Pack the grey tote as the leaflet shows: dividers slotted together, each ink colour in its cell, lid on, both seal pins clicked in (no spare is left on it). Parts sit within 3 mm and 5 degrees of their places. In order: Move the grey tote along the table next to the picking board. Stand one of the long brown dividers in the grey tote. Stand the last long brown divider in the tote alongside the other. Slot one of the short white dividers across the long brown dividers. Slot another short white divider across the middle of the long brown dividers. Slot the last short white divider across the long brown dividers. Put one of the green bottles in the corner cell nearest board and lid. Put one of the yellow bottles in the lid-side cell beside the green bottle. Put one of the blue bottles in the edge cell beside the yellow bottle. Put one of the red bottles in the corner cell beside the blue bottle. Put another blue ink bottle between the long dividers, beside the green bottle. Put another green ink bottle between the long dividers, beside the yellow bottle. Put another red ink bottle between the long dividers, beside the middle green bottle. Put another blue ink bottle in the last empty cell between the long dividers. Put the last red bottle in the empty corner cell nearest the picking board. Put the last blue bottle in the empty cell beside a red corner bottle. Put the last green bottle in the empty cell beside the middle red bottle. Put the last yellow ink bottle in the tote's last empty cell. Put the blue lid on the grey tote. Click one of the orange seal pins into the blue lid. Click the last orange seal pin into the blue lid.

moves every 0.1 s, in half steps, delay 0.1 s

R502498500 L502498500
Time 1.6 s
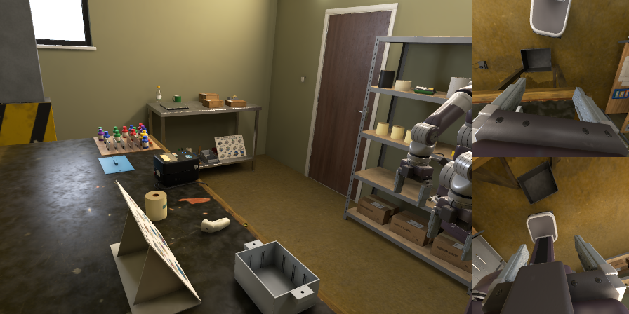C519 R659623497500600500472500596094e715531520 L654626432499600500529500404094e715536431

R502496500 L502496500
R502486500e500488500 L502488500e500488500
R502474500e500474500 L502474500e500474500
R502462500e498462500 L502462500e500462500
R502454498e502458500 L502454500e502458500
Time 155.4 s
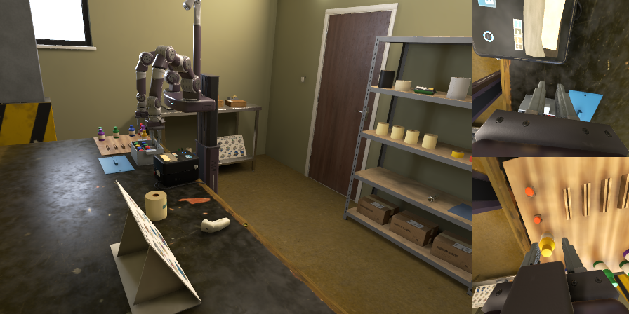C519 R337660828501600500412501453046e348534830 L395641682500600499412500452022e408520708

R464502611499498502500
R460500609
R458498608500500500500
R455496611
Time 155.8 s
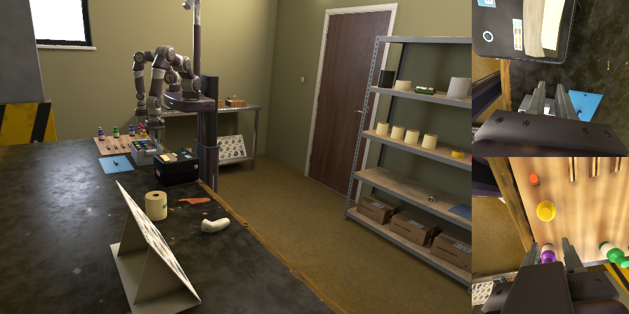C519 R330661850500600499412500452046e335534848 L395641682500600499412500452022e408520708

R457496610
R458496608
R459496602502498501500
R466496581
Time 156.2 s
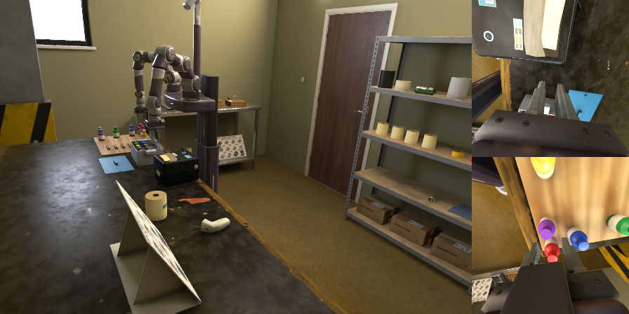C519 R322661871500600499412500452046e328534867 L395641682500600499412500452022e408520708

R476496555
R486496531
hold
hold
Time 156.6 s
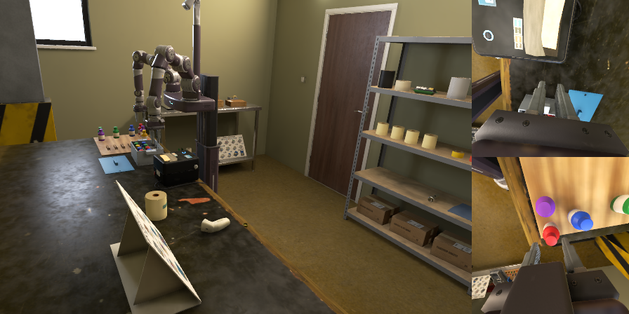C519 R318661881501600499412500452046e325533878 L395641683500600499412500452022e408520708

hold
hold
hold
hold
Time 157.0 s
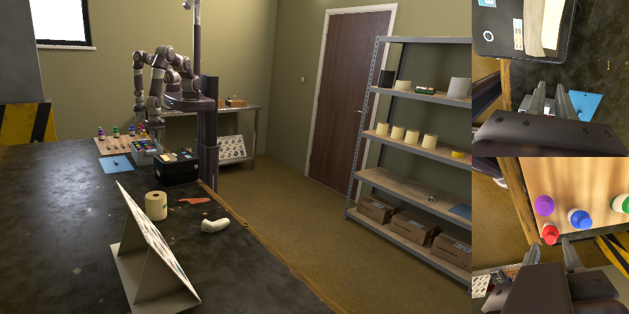C519 R318661881500600499412500452046e325533878 L395641682500600499412500452022e408520708

hold
R504500497
hold
hold
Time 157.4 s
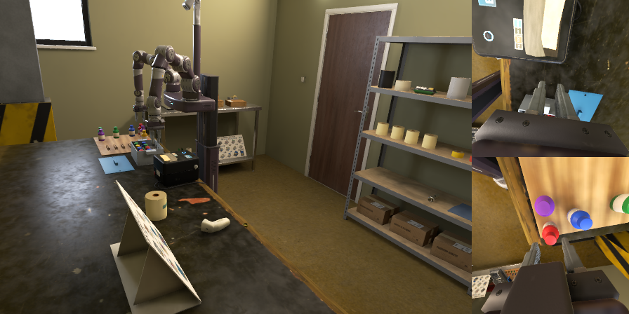C519 R318661881500600499412500452046e325534878 L395641682500600499412500452022e408520708

hold
R503520499500500500496
R504540497
R504544497
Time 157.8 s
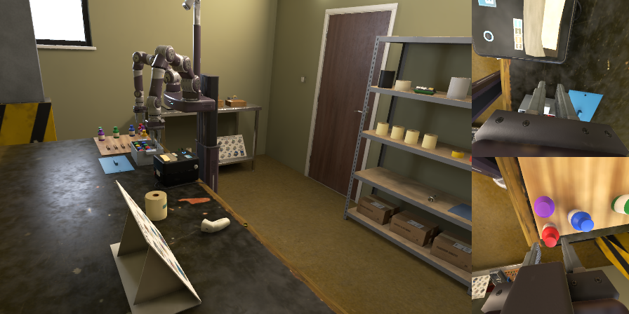C519 R318664880501600499412500452042e325535877 L395641682500600499412500452022e408520708

R501532498502500501500
R500516500
R502504501
R504498502500500500500
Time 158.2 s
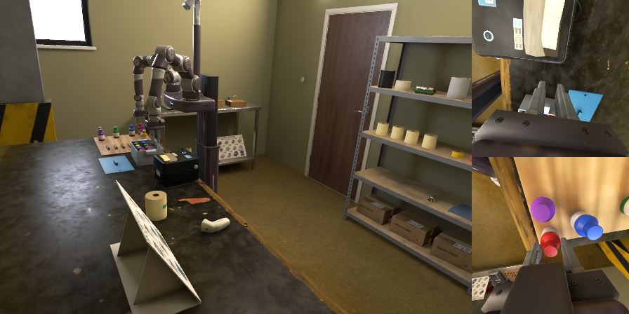C519 R318670880501600500412500452042e326543876 L395641682500600499412500452022e408520708

R502498501500500500460
R500498500500500500460
R500498500500500500473
hold
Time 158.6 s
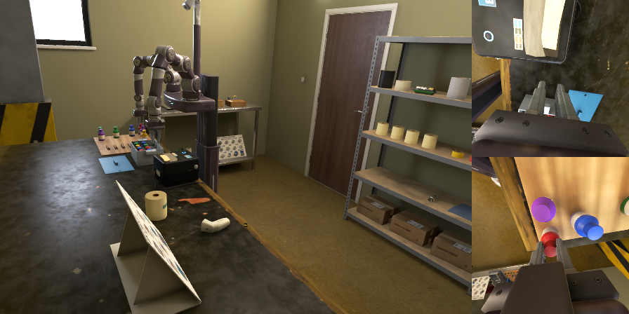C519 R318670880501600500412501452025e326543876 L395641682500600499412500452022e408520708

hold
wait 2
Re506502496
Re517504492
Re527506489
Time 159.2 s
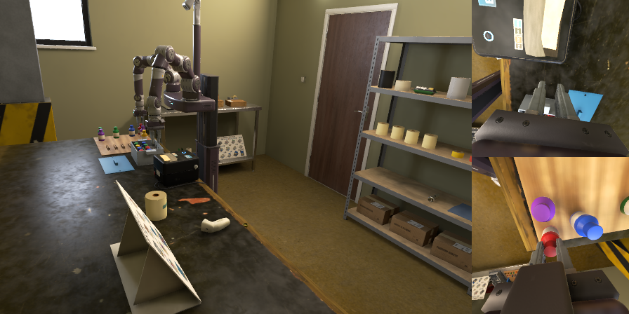C519 R318670880501600500412501452025e326543876 L395641682500600499412500452022e408520708

Re528506487
Re531506486
Re531506486
R502482501
R502456501
R502428501
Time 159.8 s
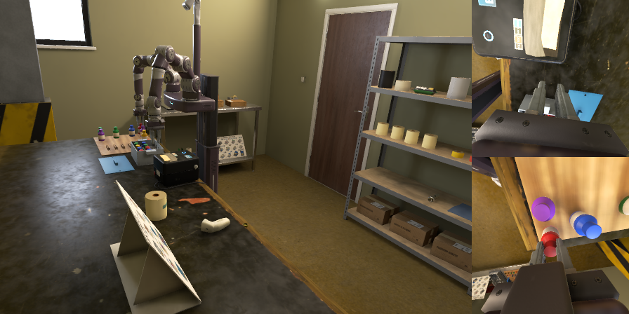C519 R318668880501600500412501452025e326542876 L395641682500600499412500452022e408520708

R505406498
R510398487
R518404471
R530436441
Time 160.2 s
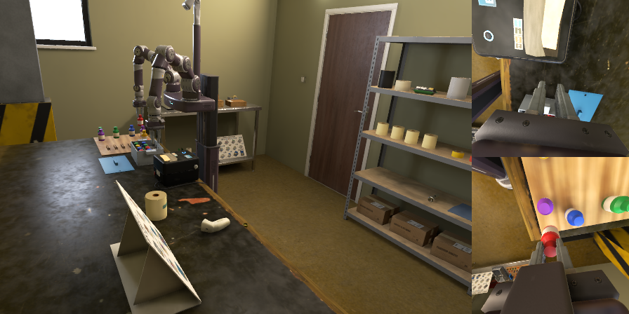C519 R318649879500600501412501452025e328524874 L395641683500600499412500452022e408520708

R542472416
R547494400
R551502396498502499500
R552504398
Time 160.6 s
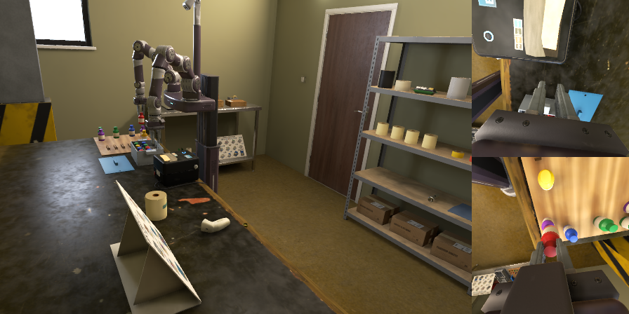C519 R326643861500600500412500452025e331515862 L395641682500600499412500452022e408520708

R549502399
R549500399
R550502398
R553502397
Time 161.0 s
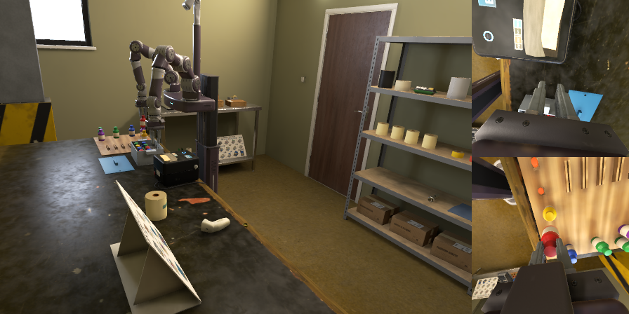C519 R335643840500600501412501453025e330516842 L395641682500600499412500452022e408520708

R550502398498502499500
R549500399
R549500399
R549500399496500498500
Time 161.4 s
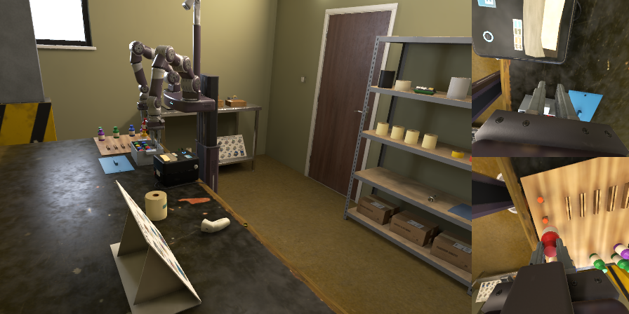C519 R345644819500600501412501453025e338517817 L395641682500600499412500452022e408520708

R548502401
R547502399
R547502399
R548500401497502496500
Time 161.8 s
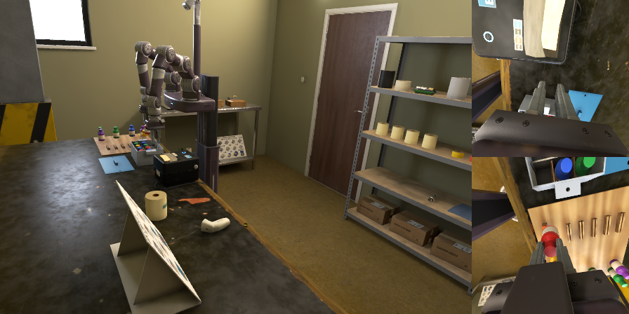C519 R355644797500600501412500453025e353517799 L395641682500600499412500452022e408520708

R546500402
R543502408
R542504416
R534502436
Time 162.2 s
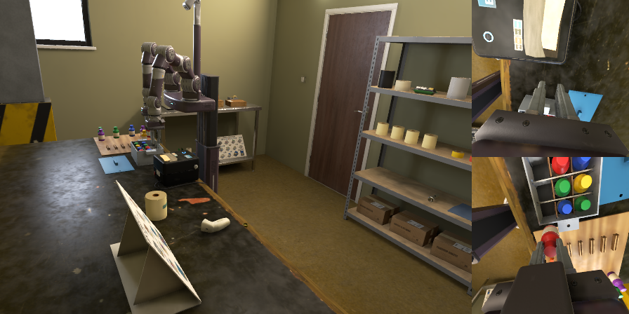C519 R364644777500600501411500454025e367517788 L395641682500600499412500452022e408520708

R523498460
R513494477
R506498492
R504502497
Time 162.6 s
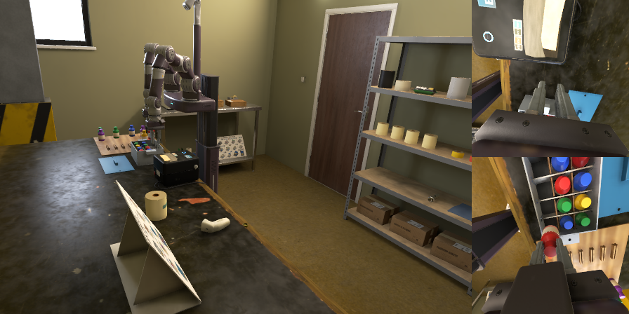C519 R368644769501600500411501454025e372518785 L395641682500600499412500452022e408520708

hold
hold
hold
hold
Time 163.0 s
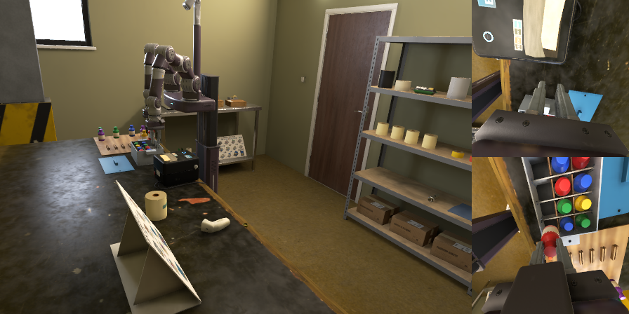C519 R368645768501600500411501454025e372519784 L395641682500600499413500452022e408520708

hold
hold
R498498504
R497498505
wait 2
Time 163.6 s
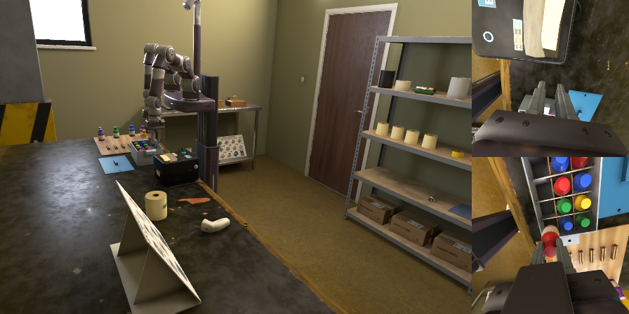C519 R367645768501600500411501454025e372519784 L395641682500600499412500452022e408520708

hold
R504520502
R505544498499500502500
R503564499
R501574498
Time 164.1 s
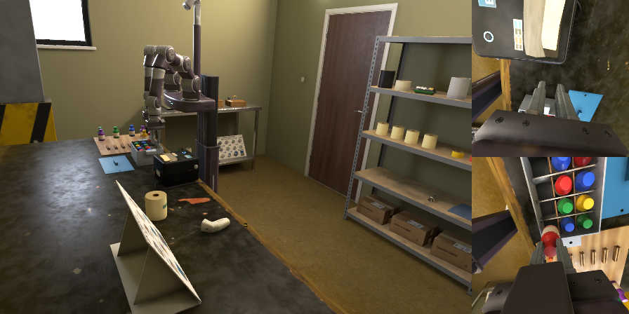C519 R368650768501600500411501454025e371523782 L395641682500600499412500452022e408520708

R501578503
R501574503
R500556504
R501536503
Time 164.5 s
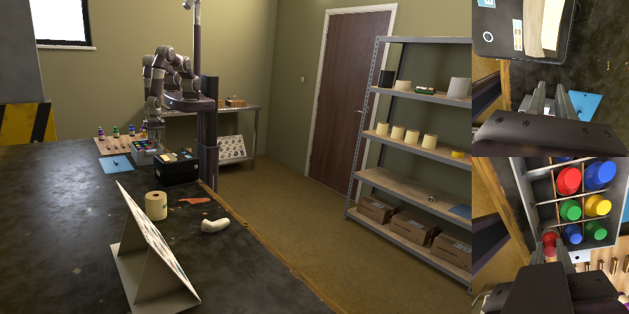C519 R368666768500600500411500454025e370538775 L395641682500600499412500452022e408520708

R501518503
R501508503500500500510
R501500503500500500503
R501496503
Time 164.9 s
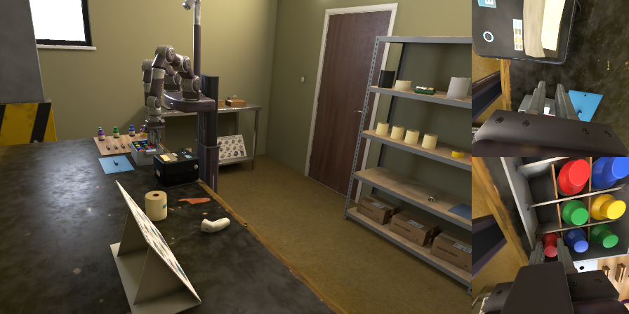C519 R368671768500600500411500454034e370543774 L395641682500600499412500452022e408520708

R501472503
R497446507
R480444533
R461456559
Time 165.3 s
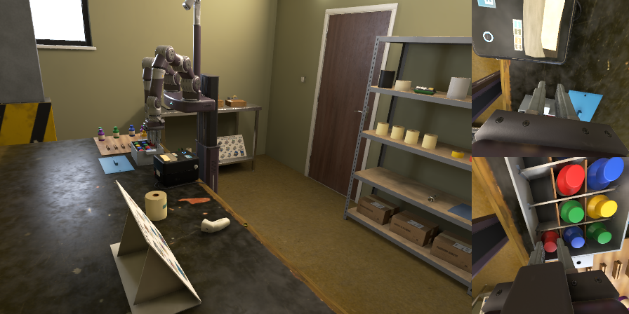C519 R368666768500600500411500454028e370538775 L395641682500600499412500452022e408520708

R448476582
R442492592500500500518
R439500597
R439500597502498501500
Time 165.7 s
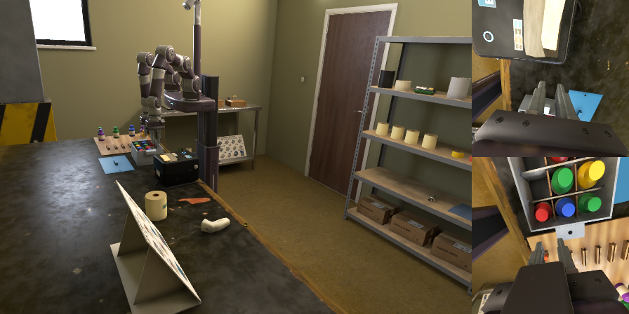C519 R358660782501600499411500454043e358532783 L395641682500600499412500452022e408520708

R439500597
R439500597
R440500600
R438500599
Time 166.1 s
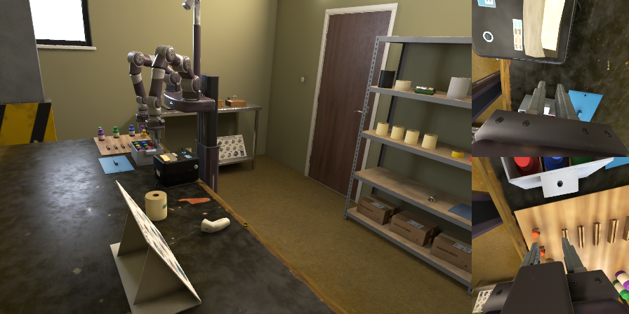C519 R345660802501600499411501453046e339533797 L395641682500600499413500452022e408520708

R438502599
R439502597503498504500
R439500597
R439500597
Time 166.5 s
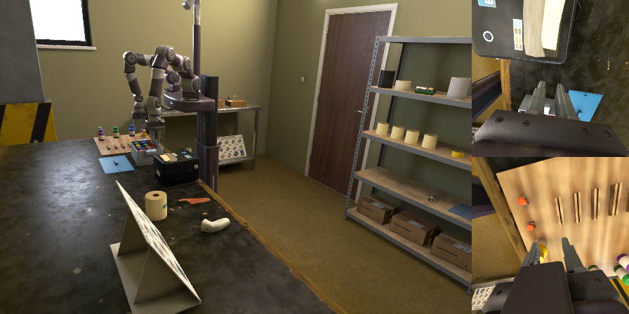C519 R333661821501600499412500453046e324533819 L395641682500600499412500452022e408520708

R439500597
R442500596
R440500596
R439500597
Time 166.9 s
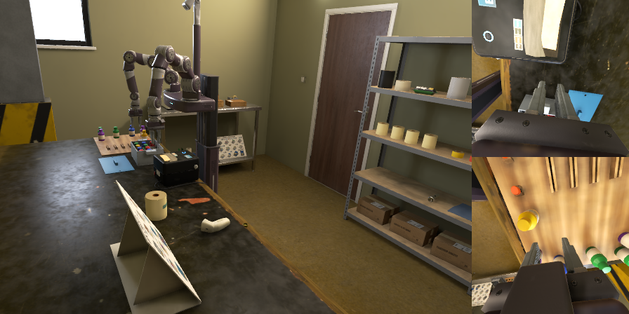C519 R320661841501600499412500453046e318533841 L395641682500600499412500452022e408520708

R440500596502498501500
R442498590502498501500
R454496569
R466494548
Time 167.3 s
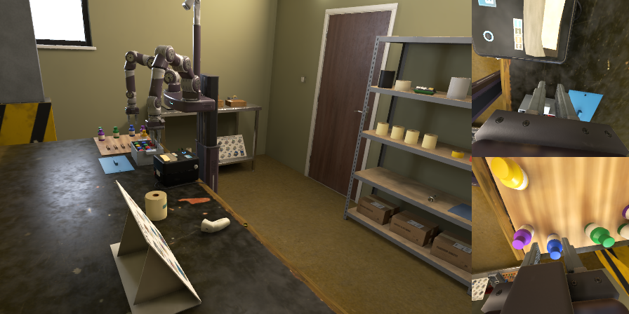C519 R308661860501600500412501452046e317534858 L395641682500600499412500452022e408520708

R483498527
hold
hold
hold
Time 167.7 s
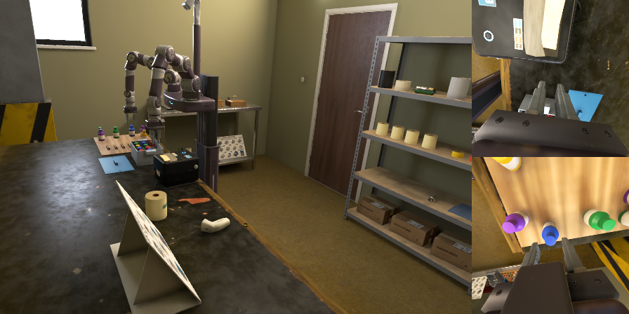C519 R304661867500600500412500452046e318535863 L395641682500600499412500452022e408520708

hold
Re522508490
R504498497
hold
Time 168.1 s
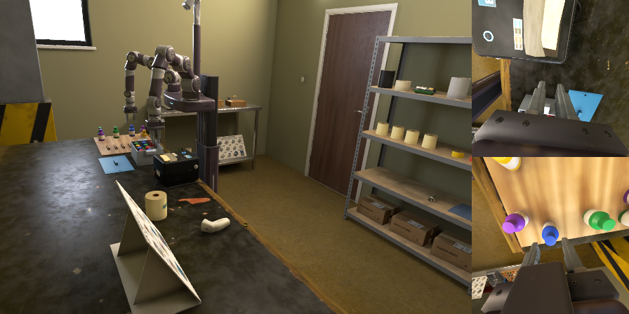C519 R304661866500600500412500452046e318535863 L395641682500600499412500452022e408520708

hold
hold
R502520501500500500496
R503540499
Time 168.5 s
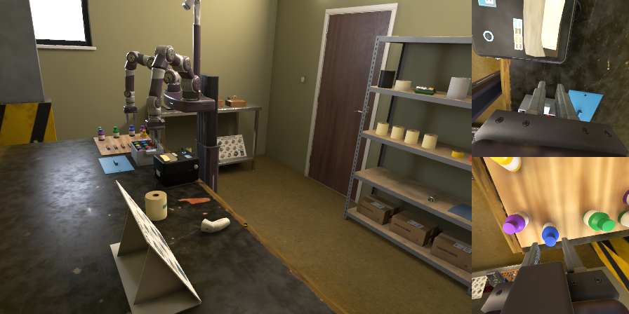C519 R304661866500600500412500452046e318535863 L395641682500600499412500452022e408520708

R502544501
R502534501
R502518501
hold
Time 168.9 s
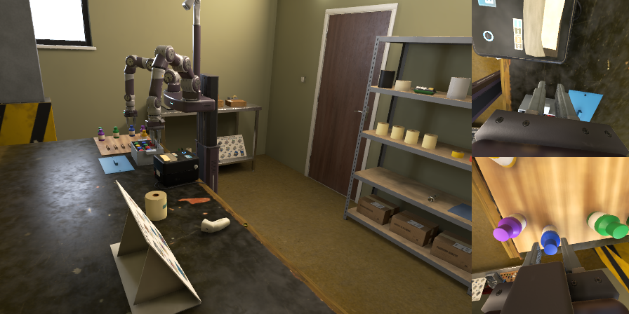C519 R304669866501600500412501452042e315542863 L395641682500600499412500452022e408520708

hold
R504498500500500500460
R502498501500500500460
R502498501500500500460
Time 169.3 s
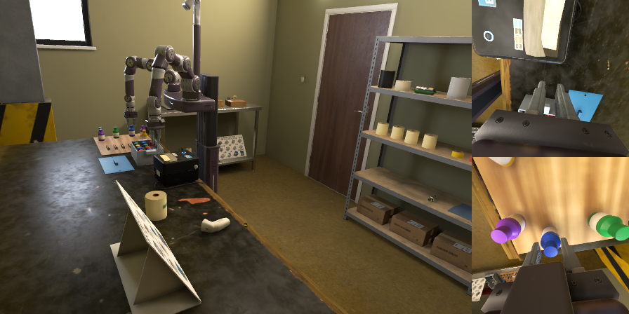C519 R304670866500600500412500452042e315543863 L395641682500600499412500452022e408520708

R502498501500500500490
R502494501500500500490
R502472501500500500490
R502444501
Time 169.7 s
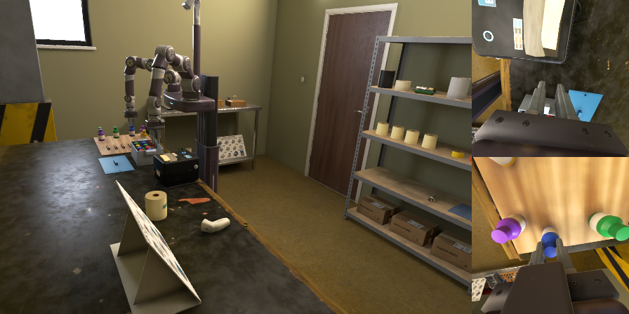C519 R304670866501600500412501452025e315543863 L395641682500600499412500452022e408520708

R503414499
R506396496
R516396481
R530414459
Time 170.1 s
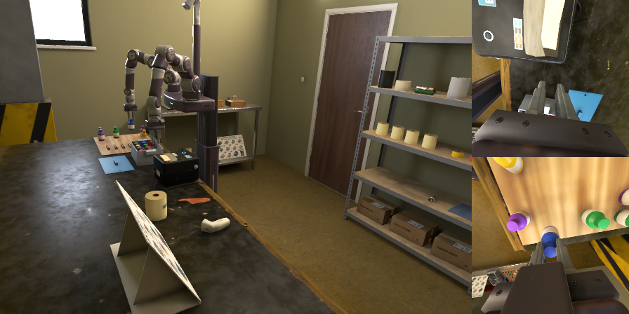C519 R304654866500600500412500452025e321528862 L395641683500600499412500452022e408520708

R546450431
R559482411
R564498402
R566500401
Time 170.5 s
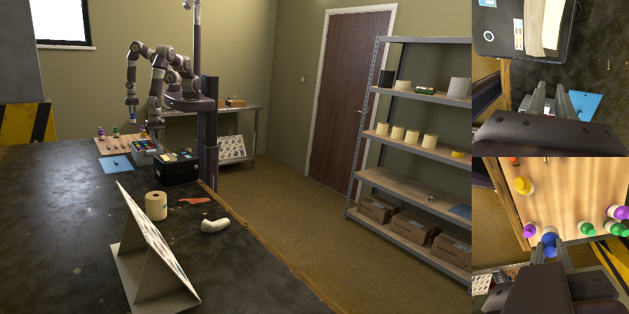C519 R312643853500600501412500452025e327517851 L395641682500600499413500452022e408520708

R568502402
R568502402500502500500
R566500401
R564500402
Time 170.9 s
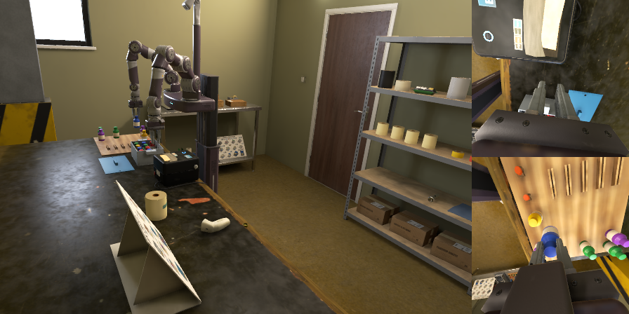C519 R325643832500600501412500452025e330516833 L395641682500600499412500452022e408520708

R565500403e559502413 Le498500499
R565500403
R565500403
R564500402
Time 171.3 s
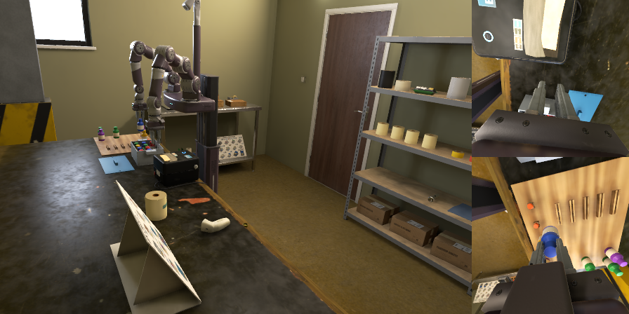C519 R339644812500600501412500453025e342516813 L395641682500600499412500452022e408520708

R562500401496502498500
R564498402
R563496399e577506459 Le498500499
R564494397
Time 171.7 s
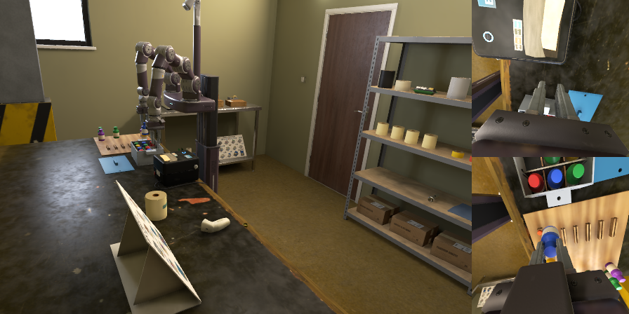C519 R352645792500600501411500454025e356517797 L395641682500600499412500452022e408520708

R563494399
R565498403
R563502408499502497500
R557500416
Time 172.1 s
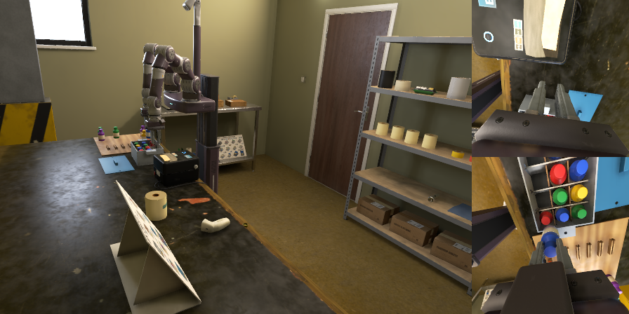C519 R364644771499600501411500454025e371519789 L395641682500600499412500452022e408520708

R541498440
R528494464
R514496484
R507500494
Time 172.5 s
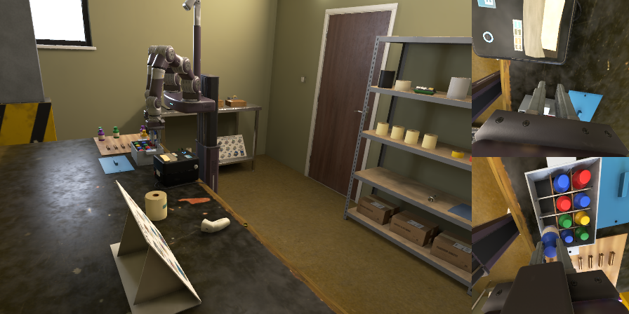C519 R373644757500600501411501454025e378522784 L395641682500600499412500452022e408520708

R503502499
hold
hold
hold
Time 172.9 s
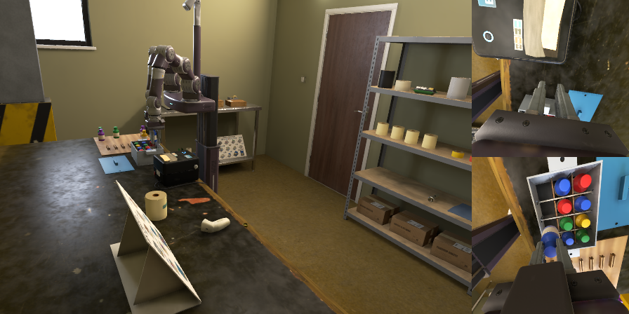C519 R374645756501600501411501454025e379523784 L395641682500600499412500452022e408520708

hold
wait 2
R498498504
R497498505
hold
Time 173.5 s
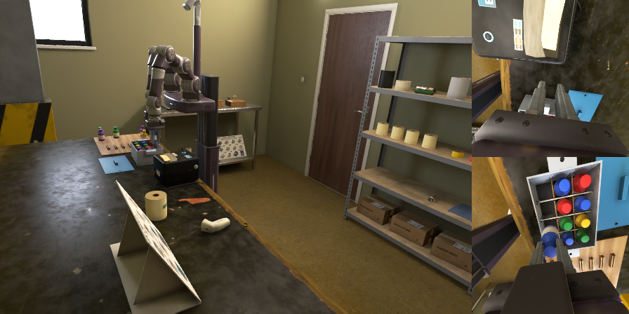C519 R374645756501600501411501454025e378523784 L395641682500600499412500452022e408520708

hold
hold
R504512502
R504530500497500501500
R504548500
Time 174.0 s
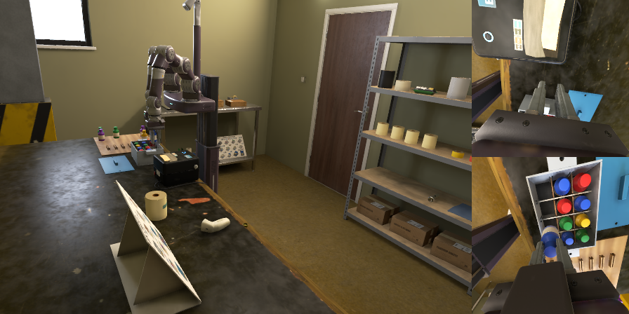C519 R374646756501600501411501454025e378524783 L395641682500600499412500452022e408520708

R502556501
R501564503
R501568503
R501562503
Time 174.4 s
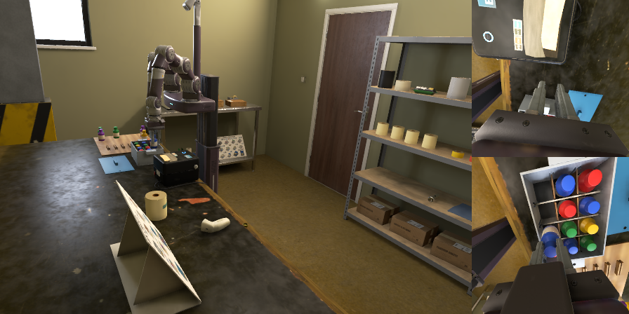C519 R374658756500600500411500454025e378533778 L395641682500600499412500452022e408520708

R501550503
R501536503
R500526504
R501514503
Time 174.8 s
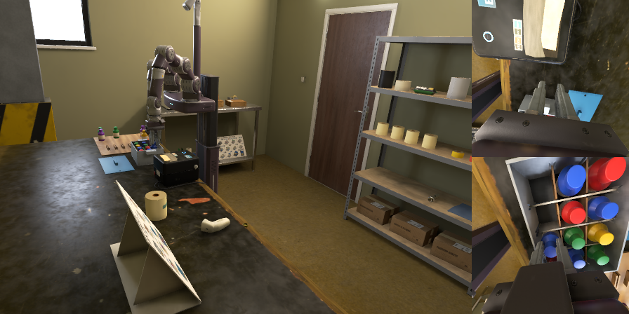C519 R374669756500600500411500454025e377544775 L395641682500600499412500452022e408520708

R501506503500500500510
R501500503500500500503
R501496503
R501472503
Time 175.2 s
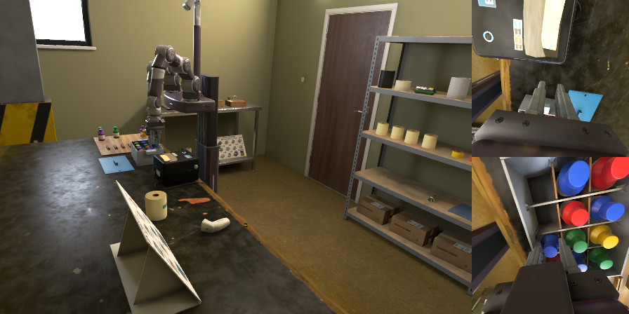C519 R374671756500600500411500454028e377546774 L395641682500600499412500452022e408520708

R496446505
R474442528
R449456553
R429476571
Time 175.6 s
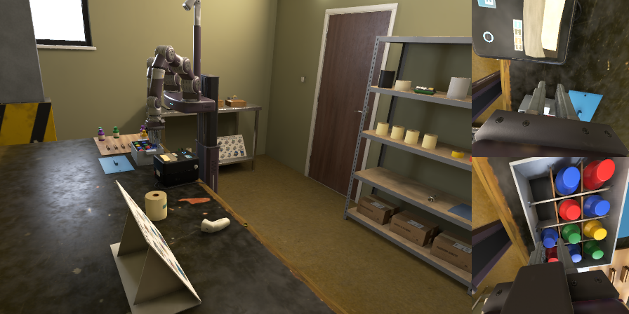C519 R372663758500600500411500454028e376538777 L395641682500600499412500452022e408520708

R419492579502500501518
R417500583
R418500585
R418500585500498500500
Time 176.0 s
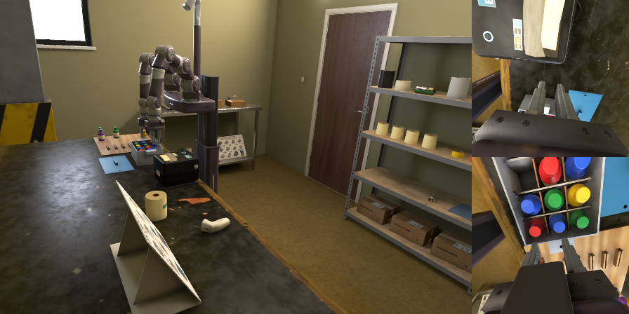C519 R356660772500600500411500454046e362534784 L395641682500600499412500452022e408520708

R416500585
R415498582
R414498581502500501500
R412498580
